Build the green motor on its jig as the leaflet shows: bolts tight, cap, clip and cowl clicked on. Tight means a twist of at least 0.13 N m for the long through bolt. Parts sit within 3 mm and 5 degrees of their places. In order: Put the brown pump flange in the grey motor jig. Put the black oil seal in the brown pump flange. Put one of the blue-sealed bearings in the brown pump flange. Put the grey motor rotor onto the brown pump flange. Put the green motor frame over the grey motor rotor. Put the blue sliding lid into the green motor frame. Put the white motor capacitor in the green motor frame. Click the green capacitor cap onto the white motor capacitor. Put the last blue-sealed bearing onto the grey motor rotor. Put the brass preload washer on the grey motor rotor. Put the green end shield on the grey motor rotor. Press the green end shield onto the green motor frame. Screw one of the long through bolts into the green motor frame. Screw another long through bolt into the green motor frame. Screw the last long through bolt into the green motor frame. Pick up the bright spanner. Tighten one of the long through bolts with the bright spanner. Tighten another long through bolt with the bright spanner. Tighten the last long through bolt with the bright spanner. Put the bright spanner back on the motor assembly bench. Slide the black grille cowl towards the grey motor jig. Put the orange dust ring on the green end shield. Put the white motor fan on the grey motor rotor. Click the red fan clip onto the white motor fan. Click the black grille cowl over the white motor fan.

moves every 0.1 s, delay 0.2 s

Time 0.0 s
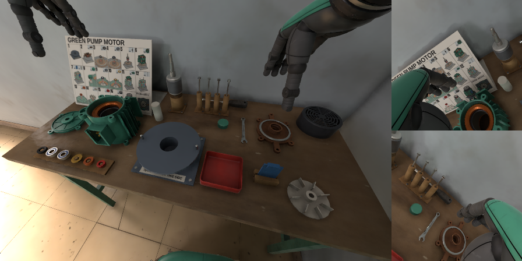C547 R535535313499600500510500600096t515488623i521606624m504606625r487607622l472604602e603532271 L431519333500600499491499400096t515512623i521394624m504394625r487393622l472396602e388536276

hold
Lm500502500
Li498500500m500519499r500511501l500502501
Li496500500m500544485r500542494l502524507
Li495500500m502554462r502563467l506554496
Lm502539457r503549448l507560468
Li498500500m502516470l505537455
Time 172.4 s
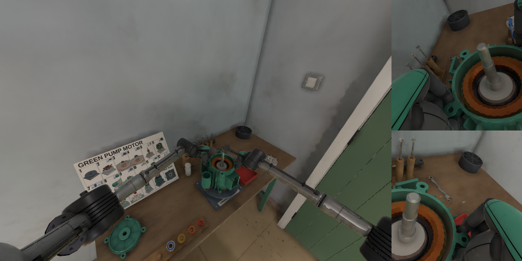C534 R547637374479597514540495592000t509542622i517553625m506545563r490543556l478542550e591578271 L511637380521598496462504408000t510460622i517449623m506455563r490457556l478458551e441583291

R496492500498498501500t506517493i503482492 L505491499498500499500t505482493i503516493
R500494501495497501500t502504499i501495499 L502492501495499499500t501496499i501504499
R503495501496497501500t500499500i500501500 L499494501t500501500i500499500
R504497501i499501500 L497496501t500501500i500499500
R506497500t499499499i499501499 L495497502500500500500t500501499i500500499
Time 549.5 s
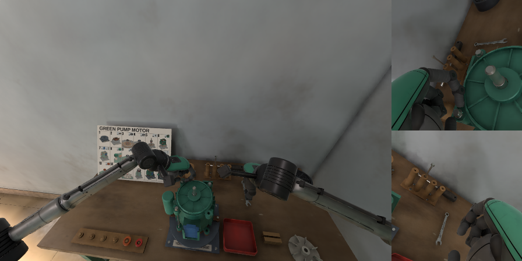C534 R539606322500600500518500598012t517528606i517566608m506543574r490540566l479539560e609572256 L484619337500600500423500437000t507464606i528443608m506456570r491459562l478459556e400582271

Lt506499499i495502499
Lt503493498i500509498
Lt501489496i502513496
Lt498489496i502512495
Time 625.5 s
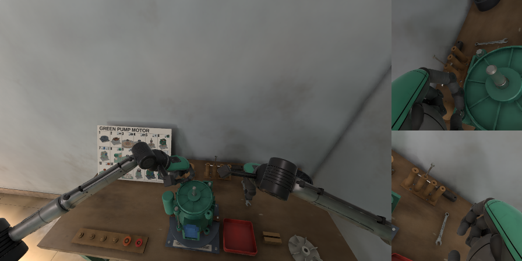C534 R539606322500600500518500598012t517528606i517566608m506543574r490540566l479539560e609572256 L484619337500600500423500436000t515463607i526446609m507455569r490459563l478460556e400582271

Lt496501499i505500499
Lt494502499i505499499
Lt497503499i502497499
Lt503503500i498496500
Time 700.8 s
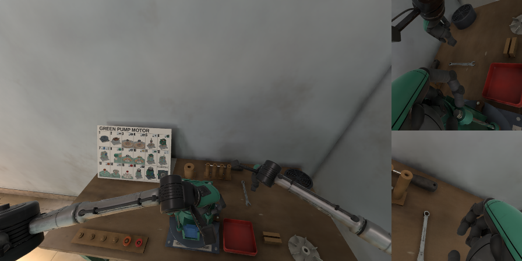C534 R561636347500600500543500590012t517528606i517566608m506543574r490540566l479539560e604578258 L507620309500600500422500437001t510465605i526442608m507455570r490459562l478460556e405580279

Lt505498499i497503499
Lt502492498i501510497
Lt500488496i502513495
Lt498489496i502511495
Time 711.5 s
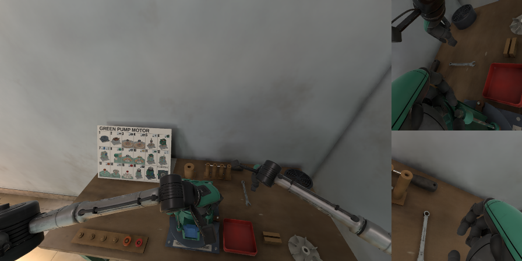C534 R561636347500600500543500590012t517528606i517566608m506543574r490540566l479539560e604578258 L507619309500600500422500437009t517470607i518436608m507456574r490460566l479461559e405580280

L500500500
L500501500
hold
hold
L500500500
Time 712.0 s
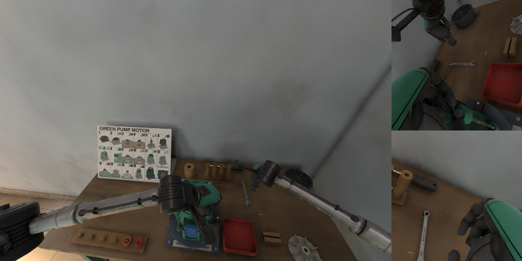C534 R561636347500600500543500590012t517528606i517566608m506543574r490540566l479539560e604578258 L507620309500600500422500437009t517470607i518436608m507456574r490460566l479461559e405580280

hold
L500501500
hold
L500501500
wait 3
L500499500
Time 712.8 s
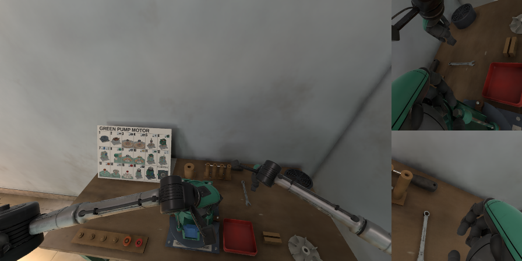C534 R561636347500600500543500590012t517528606i517566608m506543574r490540566l479539560e604578258 L507620309500600500422500437009t517470607i518436608m507456574r490460566l479461559e405580279

L500498500
hold
L500497499
hold
L500497500
hold
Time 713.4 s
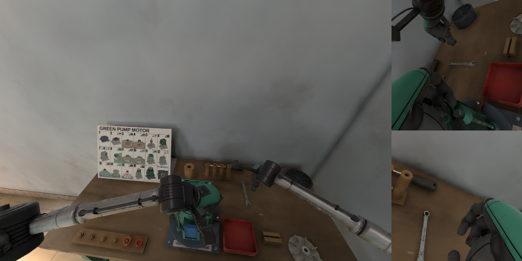C534 R561636347500600500543500590012t517528606i517566608m506543574r490540566l479539560e604578258 L507619309500600500422500437009t517470607i518436608m507456574r490460566l479461559e405580280

hold
hold
Lt501495499i501505500
hold
Lt500496500i500505500
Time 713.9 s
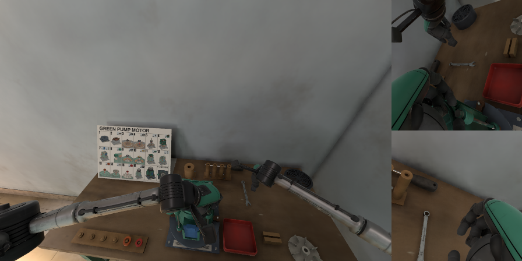C534 R561636347500600500543500590012t517528606i517566608m506543574r490540566l479539560e604578258 L507619309500600500422500437009t517470607i518436608m507456574r490460566l479461559e405580280

Li500505500
Lt500499500i501505500
Lt500498500i501505500
Lt500497500i500501500
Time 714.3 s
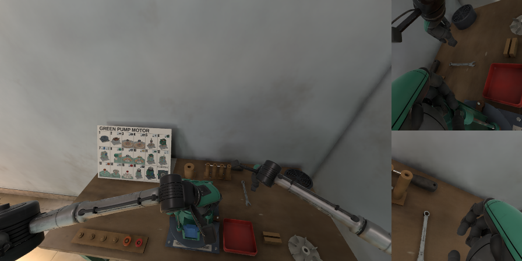C534 R561636347500600500543500590012t517528606i517566608m506543574r490540566l479539560e604578258 L507619309500600500422500437001t518466607i518442608m507456574r490460566l479461559e405580280

Lt500500499i500502499
Lt500498497i500504497m500500498r500500498l500499499
Lm500500497r500500497l500499498
Lt501496498i501505498m500500497
Lm500500497r500500497l500500498
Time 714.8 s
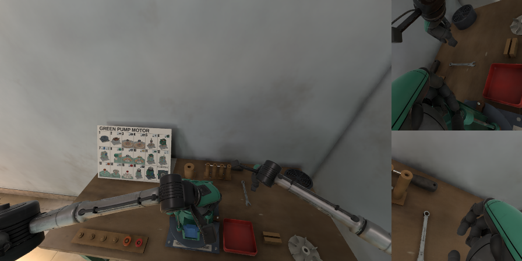C534 R561636347500600500543500590012t517528606i517566608m506543574r490540566l479539560e604578258 L507619309500600500422500437000t517465606i519444607m507456572r490460564l479461558e405580280

Lt501495498i501506497m500500497l500500498
Lt501494498m500500497r500499498l501499498
Lt501493497i502507496m500500497r500499498l501499498
hold
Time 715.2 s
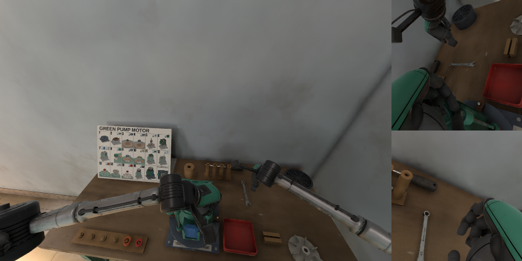C534 R561636347500600500543500590012t517528606i517566608m506543574r490540566l479539560e604578258 L507619309500600500422500437000t517465606i519444608m507456569r490459561l479460555e405580280

Lt501492496i501508496m500499498r499499498l500500498
hold
Lt502491496i501509495m500499498r500499498l500499498
hold
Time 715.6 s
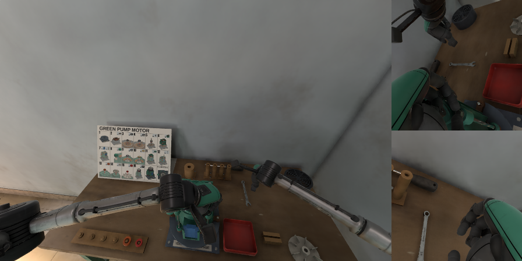C534 R561636347500600500543500590012t517528606i517566608m506543574r490540566l479539560e604578258 L507619309500600500422500437000t517465606i519444608m507455566r490458559l479460553e405580280

Lt502491495m500500498r500499498l500499498
hold
hold
L500500500500503500500
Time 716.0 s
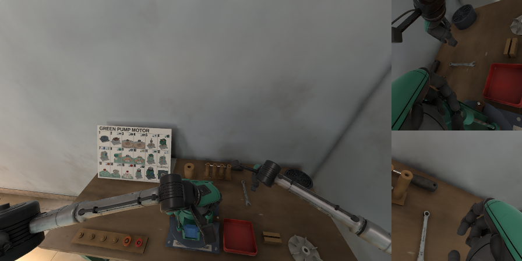C534 R561636347500600500543500590012t517528606i517566608m506543574r490540566l479539560e604578258 L507619309500600500422500437000t517465606i519444608m507455564r490457557l478458551e405580280

L500500500500510500500
L500500500500515500500
L500500499500517500500
L499500499500516500500
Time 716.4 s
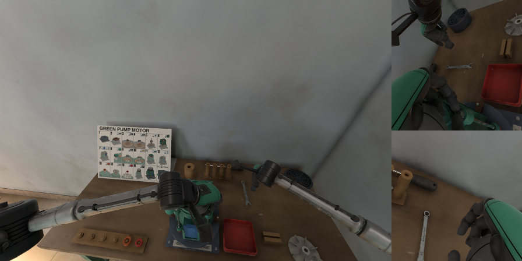C534 R561636347500600500543500590012t517528606i517566608m506543574r490540566l479539560e604578258 L507619309500600500416500446000t517465606i519444608m507455563r490457557l478458551e404578281

L500500499500516500500
L500500500500517500500
L500500500500517500500
L499500500500517500500
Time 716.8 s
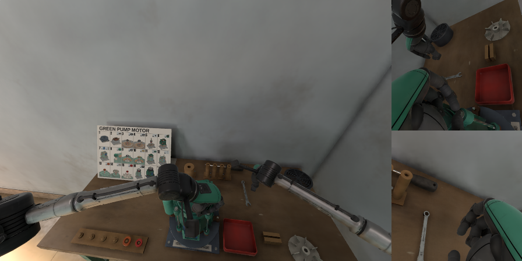C534 R561636347500600500543500590012t517528606i517566608m506543574r490540566l479539560e604578258 L507619309500600500407500464000t517465606i519444608m507455563r490457557l478458551e403576282

L500500499501516500500
L500499499501516500500
L500499499500517500500
L499500500500517500500
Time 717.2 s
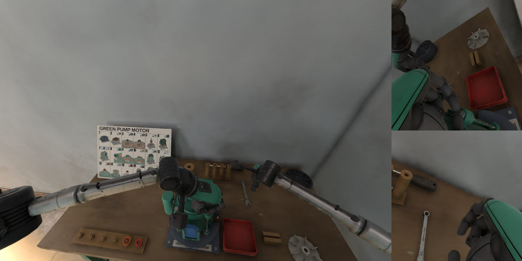C534 R561636347500600500543500590012t517528606i517566608m506543574r490540566l479539560e603578258 L508619309500600501401500489000t517465606i519444608m507455563r490457557l478458551e403573284

L499500500500517500500
L500500500500516501500
L500500500500516501500
L500500500500517500500
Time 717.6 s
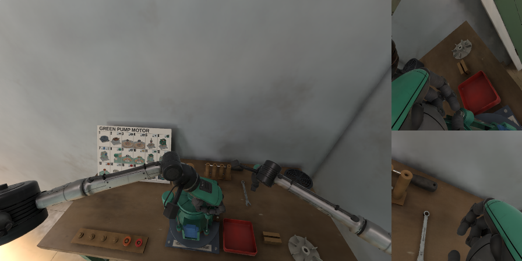C534 R561636347500600500543500590012t517528606i517566608m506543574r490540566l479539560e603578258 L508619309500600500401500513000t517465606i519444608m507455563r490457557l478458551e406572287

L500500500500517500500
L500500500500513500500
hold
hold
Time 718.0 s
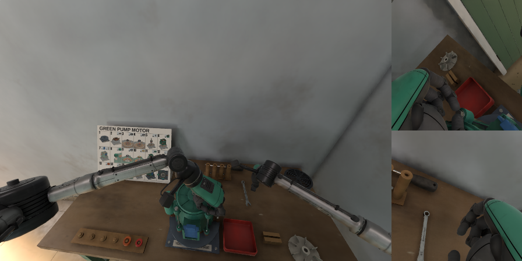C534 R561636347500600500543500590012t517528606i517566608m506543574r490540566l479539560e604578258 L508619309500600500406500534000t517465606i519445608m507455563r490457557l478458551e409572290

hold
L499500500500508500500
L500500500500522501500
L500500499500533501500
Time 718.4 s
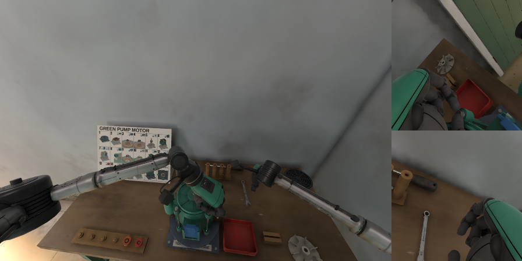C534 R561636347500600500543500590012t517528606i517566608m506543574r490540566l479539560e604578258 L508619309500600500408500538000t517465606i519444608m507455563r490457557l478458551e410572290

L500500500500537500500
L500500500500538500500
L500500500501538500500
L500500500501538501500
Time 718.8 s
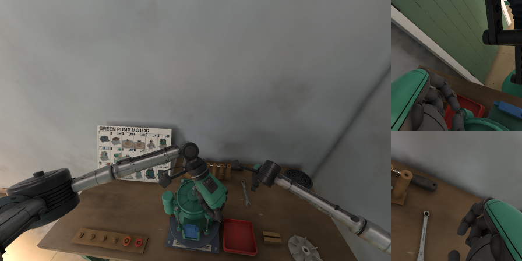C534 R561636347500600500543500590012t517528606i517566608m506543574r490540566l479539560e603578258 L508619309500600500431500572000t517465606i519444608m507455563r490457557l478458551e417571294

L500500500500538501500
L500500500500538501500
L500500500500537501500
L500500500501537501500
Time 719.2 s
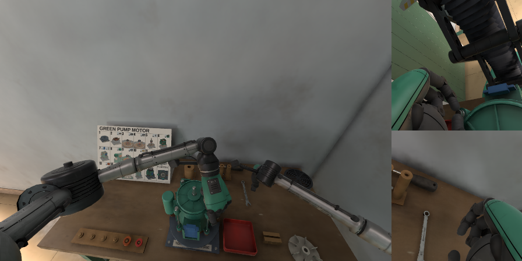C534 R561636347500600500543500590012t517528606i517566608m506543574r490540566l479539560e604578258 L508619308500600500484500599000t517465606i519444608m507455563r490457557l478458551e433569300

L500500500501538501500
L500500500500537500500
L500500500500534500500
L500500500501533501500
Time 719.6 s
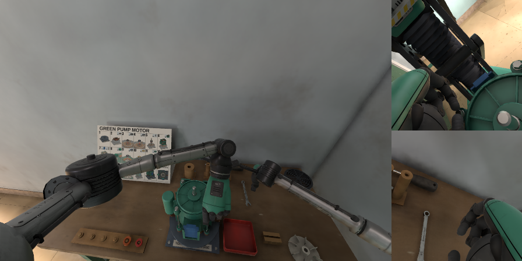C534 R561636347500600500543500590012t517528606i517566608m506543574r490540566l479539560e604578258 L508619308500600500535500594000t517465606i519444608m507455563r490457557l478458551e444566303

L500500500501533501500
L500500500500534501500
L499500500500536501500
L499501500501535500500
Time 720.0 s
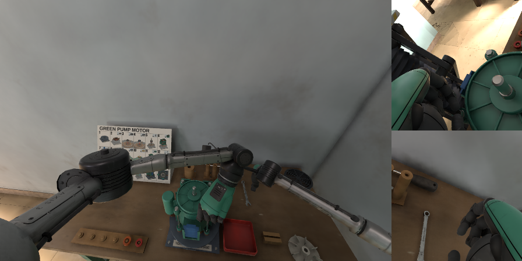C534 R561636347500600500543500590012t517528606i517566608m506543574r490540566l479539560e604578258 L508619308500600500569500572000t517465606i519444608m507455563r490457557l478458551e449563304

L500501500501523500500
L500500500500510500500
hold
hold
